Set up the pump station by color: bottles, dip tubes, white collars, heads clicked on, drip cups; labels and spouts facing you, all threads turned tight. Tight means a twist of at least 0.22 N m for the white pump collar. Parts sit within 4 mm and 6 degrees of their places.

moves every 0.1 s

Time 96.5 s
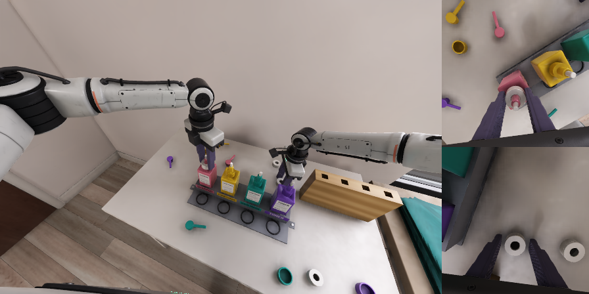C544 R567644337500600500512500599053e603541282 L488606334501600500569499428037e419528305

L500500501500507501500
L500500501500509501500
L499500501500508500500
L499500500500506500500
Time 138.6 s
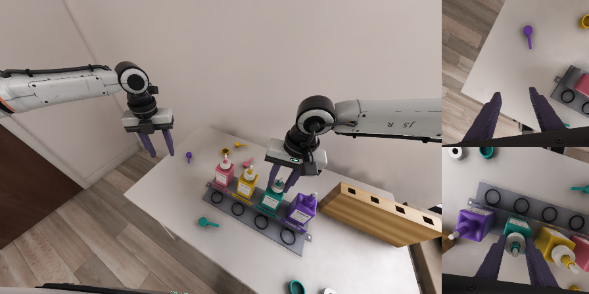C544 R546606311500600500411500547037e610521275 L448599340500600500599500513054e392525290

R500500500500554500500
R500500500500555500500e499495500
R500500500500556500500
R500500500500556500500
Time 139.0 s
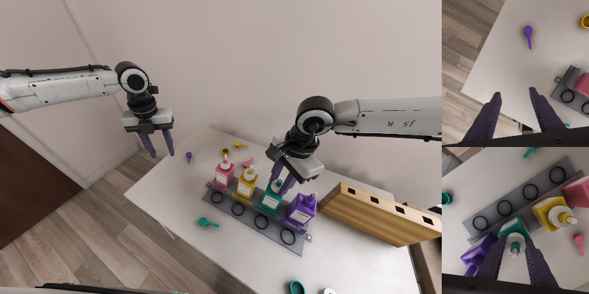C544 R546606311500600500476500597037e609519275 L448599340500600500599500513054e392525290

R500500500500555500500e498495500
R500500500500555500500
R500500500500555500500
R500500500500555500500e498495500
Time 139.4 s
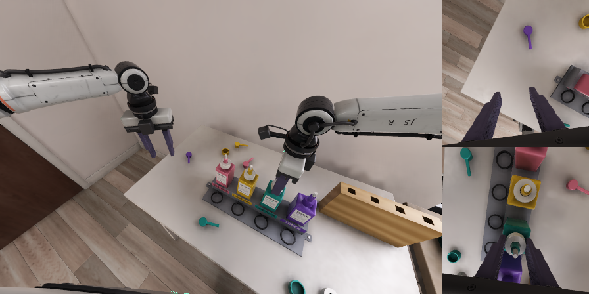C544 R546606311500600500557500582037e609518275 L448599340500600500599500513054e392525290

R500500500500556500500
R500500500500556500500
R501500500500555500500e499494499
R501500500500555500500
